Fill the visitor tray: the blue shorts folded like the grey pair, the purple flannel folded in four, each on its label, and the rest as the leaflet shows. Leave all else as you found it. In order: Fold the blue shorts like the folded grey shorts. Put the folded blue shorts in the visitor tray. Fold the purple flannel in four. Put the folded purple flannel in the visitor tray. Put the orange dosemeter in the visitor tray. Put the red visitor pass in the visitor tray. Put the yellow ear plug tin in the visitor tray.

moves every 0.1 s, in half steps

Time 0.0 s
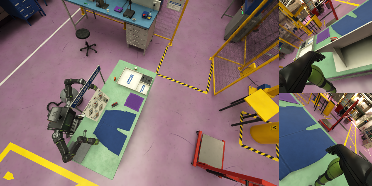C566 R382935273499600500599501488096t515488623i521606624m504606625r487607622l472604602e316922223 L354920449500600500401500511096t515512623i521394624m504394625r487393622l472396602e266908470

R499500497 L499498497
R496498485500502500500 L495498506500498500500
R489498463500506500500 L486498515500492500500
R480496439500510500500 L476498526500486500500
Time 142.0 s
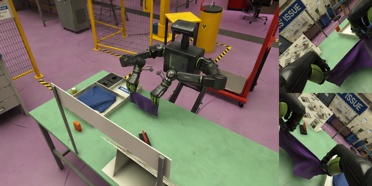C539 R485728540492599486454483413002t516534624i522550626m509552627r487547621l472548609e467713631 L521727508487599490577517561000t515467623i522451625m503454625r488453621l472451610e620681503

hold
hold
R493496495498500502500 L492496497498500502500
R481494489496500501500 L483494489497500504500
R473494482493500503500 L474494484497500506500
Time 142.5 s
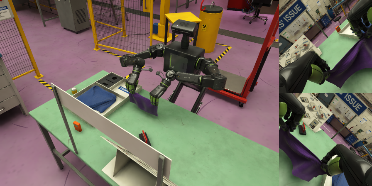C539 R484727538491598484454482413002t516534624i522550626m509552627r487547621l472548609e467713631 L519726507486598489577518561000t515467623i522451625m503454625r488453621l472451610e618681503

R469494477491500503500 L467494479495500507500
R470494475491498505500 L465496476493500507500
R468496475491498505500 L468496475493500507500
R470498473491500505500 L472498473495500507500
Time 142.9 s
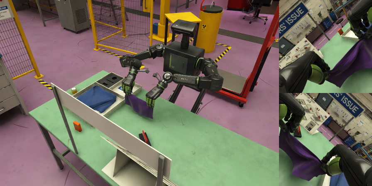C539 R476726533489597479455476414002t516534624i522550626m509552627r487547621l472548609e467714631 L511726501481597485576524560000t515467623i522451625m503454625r488453621l472451610e614683503

R472498471489500504500 L472498471495500509500
R474500470491500505500 L472502469495500509500
R476506470491500505500m496485492 L476506472495500507500
R483516479491500505500 L485516479495500507500e490512500
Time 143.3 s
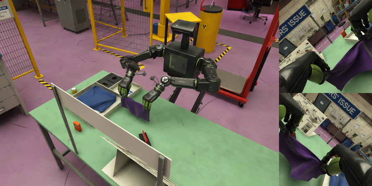C539 R470727526486595472456469416002t516535624i522550626m508552627r487547621l472548609e468716629 L505727494476595481575530559000t515467623i522451625m503454625r488453621l472451610e611686503

R493522491491500505500 L495522491493500509500
R507524509491500505500t505538481 L509524509493500509500
R519522523491500505500e498516528 L521524523495500507500
R526524530 L526524530
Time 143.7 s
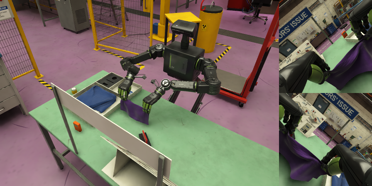C539 R470733526483593467457463418002t515535624i522550626m506553628r487548621l472548609e468720633 L506732495471593477573537557000t515467623i522451625m503454625r488453621l472451610e613690503

R528522531496500501500 L528522531498500502500
R526520530 L528520531498500502500
R525518532498500502500 L527518533497500504500
R527518533498500502500 L528518531
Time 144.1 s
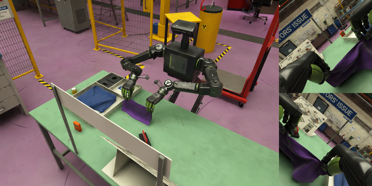C539 R476737533482592465458460419002t515535624i522550626m506553628r487548621l472548609e468724639 L511737501469592475572540557000t515467623i522451625m503454625r488453621l472451610e617694502

R528520531498500502500 L528520531500500502500e512510498
R526522530 L528522531
R526522530498500500500 L526522530
R526522530 L524522530500500500500
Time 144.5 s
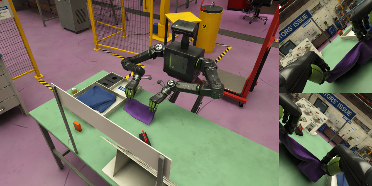C539 R481742539481591463458459419002t515535624i522551626m506553628r487548622l472548609e468727644 L517742508468591475571541557000t515467623i522451625m503454625r488453621l472451610e619697501

R526524528 L524524530498500502500
R524526528500500502500 L526526528
R524524528 L526524528
R524524528 L524524528e502512500
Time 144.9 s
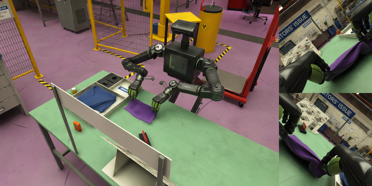C539 R486748545481591463458458420002t515535624i522551626m506553628r487548622l472548609e470731649 L522747514467591474571542556000t515467623i522451625m503454625r488453621l472451610e621701501

R524526528 L524524528e502512500
R524528528 L524526528e502516500
R524526528e505510521 L524526526
R522524526e505508519 L522524526
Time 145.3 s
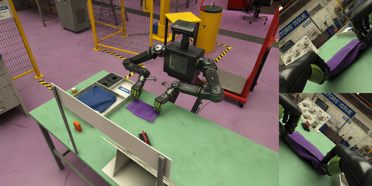C539 R491754551481591463458458420002t515535624i522551626m506553628r487548622l472548609e471734654 L526753520467591474571542556000t515467623i522451625m503454625r488453621l472451610e621704501

R519520521e505508517 L519520523
R516518517e506512513 L515518519
R512512514e502506510 L512512512
R507506509 L507506507
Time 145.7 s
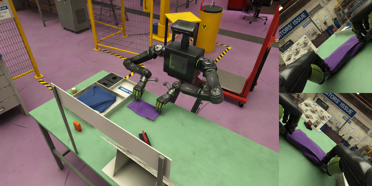C539 R494758555481591463458458420002t515535624i522551626m506553628r487548622l472548609e472735657 L530757524467591474571542556000t515467623i522451625m503454625r488453621l472451610e621707502

hold
hold
hold
Rt505537482l500501500 L502498500t504467485i497521489r500499500
R500494500502500498500t503524490i498490495m499495495r499508502l498508502 L502496498502500498500t502478492i498509496m501498499r499490502l497492502
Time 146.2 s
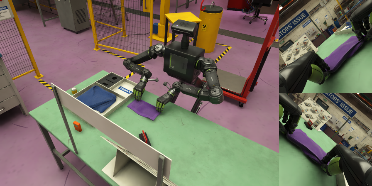C539 R494758555481591463458458420002t515535624i522551626m506553628r487548622l472549609e472735657 L530758524467591474571542556000t515467623i521451625m503454625r488453621l472451610e621708502

Rt500497499i500513501m498510498r499521502l497522502 L500494498503500496500t500504500i500484501m500481501r498476503l498480503
R500492498504500499500t500477501i500528500m498526498r500529501l499529501 L500494498503500496500t500524501i500465501m500465501r498467501l499469501
R502492500507500497500t500471501i500529499m499529499r501527499l502527498 L500492500503502494500t500530501i500466499m501470500r500476499l503470498
R502488500507500495500t500477500m500521499r502515498 L500488500505500495500t500523500m501483499r502488498l503481497
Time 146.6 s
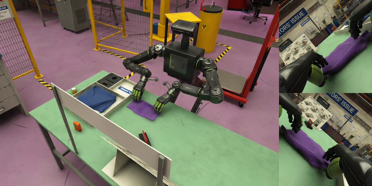C539 R494757555482592466457462418042t515518625i521575626m504575626r487576623l470577611e471734655 L530757523470592476573538557047t515484625i521422627m503423626r486422623l470421612e621706502

R502488500507500495500t500492499m500508499r501508499l502508498 L500486500505500493500t500508500i500492499m501491499r502492498l502491498
R500486500509500497500i500502500r500503499 L500486500505500493500m500495500l501497499
R498480498511500496500 L500480498507500491500
R498474498511500494500 L500476498507500491500
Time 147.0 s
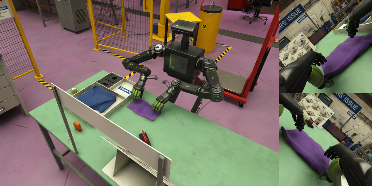C539 R494755555486595472456469416058t515510624i521583626m504584625r487583621l472585609e470732652 L530754523476595481575531559063t515492625i521414625m504415625r488415621l473412609e621702501

R499472496511494496500 L503472496505498493500
R499472496509486497500 L509470495505498493500
R497466493509480497500 L514464490505496493500
R495462491511476496500 L518460487507494491500
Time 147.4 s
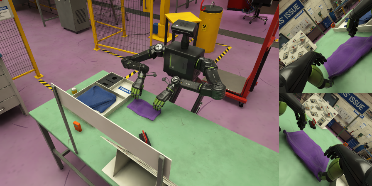C539 R494749554491597478463476410058t515510624i521583626m504584625r487583621l472585609e468727650 L531748522481597485575524562063t515492625i521414626m504414626r488414621l473412609e622697501

R496462489513474496500 L519458485507494491500e518462501
R494468489513474496500 L521460481507494491500
R496472487510474498500 L525462480507494493500
R496476485509472497500 L527466480505494493500
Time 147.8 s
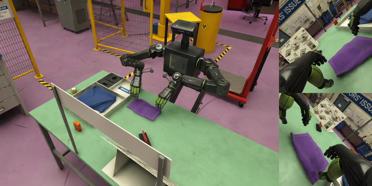C539 R492742552497599486480486403058t515510624i521583626m504584625r487583621l472585609e466720647 L536740518488599490573516566063t515492625i521414626m504414626r488414621l473412609e627690501

R499480484506472499500 L529470480505496495500
R501484482504472501500 L532470479503496496500
R503484478504472501500 L534470479503496496500
R506486477506472501500 L534472479503496496500
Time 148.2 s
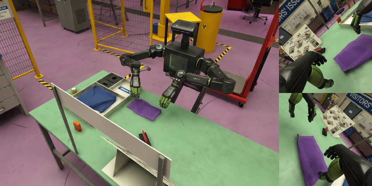C539 R492739548500600490501490400058t515510624i521583626m504584625r487583621l472585609e465718643 L543734514492599492572511569063t515492625i521414626m504414626r488414621l473412609e635688502

R508486475506470501500 L534474477503496496500
R510490475504472501500 L534476477503496496500
R510492475504472501500 L536476479502496498500
R510494475504472501500 L536476479502496498500e539490510
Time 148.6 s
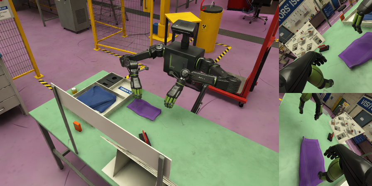C539 R494737542501600494523494403058t515510624i521583626m504584625r487583621l472585609e466716635 L550729509494600494570508571063t515492625i521414626m504414626r488414621l473412609e643687504

R510494477504472503500 L538478478503496496500
R509496479502472502500 L538482478503496496500
R511498481502470500500 L538484478502496498500
R511498481502470500500 L538484478502496498500
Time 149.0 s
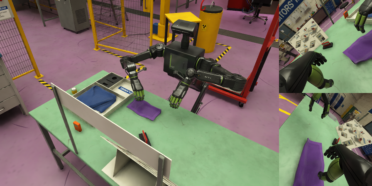C539 R496736537502600497543497410058t515510624i521583626m504584625r487583621l472585609e468715627 L558725504496600496568506573063t515492625i521414626m504414626r488414621l473412609e652686506

R513500480500472502500 L538484478503496496500
R513502480500472502500 L538486478503496496500
R513502482502472502500 L540490478503496496500
R515504482502472500500 L540492478
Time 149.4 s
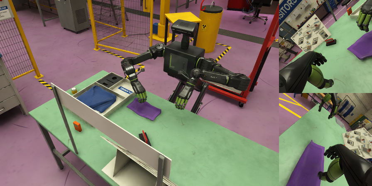C539 R499737532501600498562498421058t515510624i521583626m504584625r487583621l472585609e471715620 L567723499498600498566502575063t515492625i521414626m504414626r488414621l473412609e659687509

R515504484500474500500 L538492480502498498500
R512504486500476502500 L533494483502496498500
R510504489500480502500 L524496488
R507504493500486500500 L518496491500498498500
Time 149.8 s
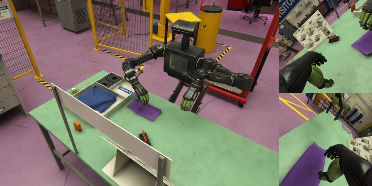C539 R502738529501600499575499434058t515510624i521583626m504584625r487583621l472585609e474715613 L574722494499600500564501577063t515492625i521414626m504414626r488414621l473412609e665689512

hold
R502498502500498500500 L504498503
L499498504
hold
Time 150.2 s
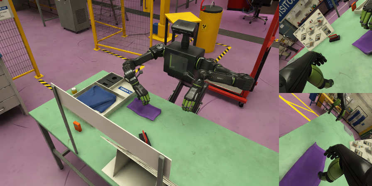C539 R502739528501600499577499436058t515510624i521583626m504584625r487583621l472585609e475715612 L575722494500600500564500577063t515492625i521414626m504414626r488414621l473412609e666689512

R500498502
hold
hold
L497496504
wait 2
L499498504
hold
